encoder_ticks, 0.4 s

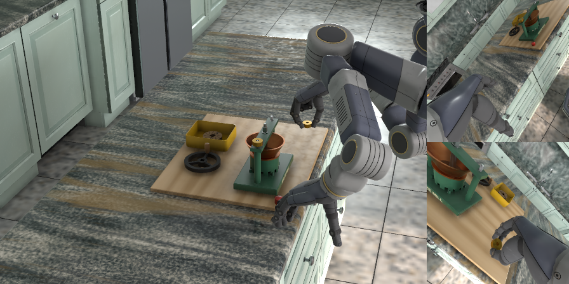R joints 40 11 12 104 25 -89 -46, 387 -433 953, 0 0 -100, 100 -2 0, 19, tips 15 29 124, 24 62 125, 6 64 125, -10 41 57, -21 41 53. L joints -21 100 102 122 -66 -101 -135, 369 290 1084, 0 0 -100, -82 57 0, 96, tips 15 12 123, 21 -105 124, 4 -106 125, -13 -107 122, -28 -104 102. Torso joints 697. Base. Camera 384 1392 1865, 14 -87 -47, -99 -14 -3
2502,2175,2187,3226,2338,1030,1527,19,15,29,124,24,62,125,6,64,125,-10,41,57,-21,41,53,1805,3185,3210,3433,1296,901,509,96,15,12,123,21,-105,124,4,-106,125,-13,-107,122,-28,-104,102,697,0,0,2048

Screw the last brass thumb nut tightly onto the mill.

2444,2275,2130,3252,2370,892,1538,4,16,47,119,23,54,123,6,55,122,-10,43,56,-21,42,51,1806,3185,3210,3433,1296,901,509,96,15,12,123,21,-106,124,4,-106,125,-13,-107,122,-28,-104,102,697,0,0,2048
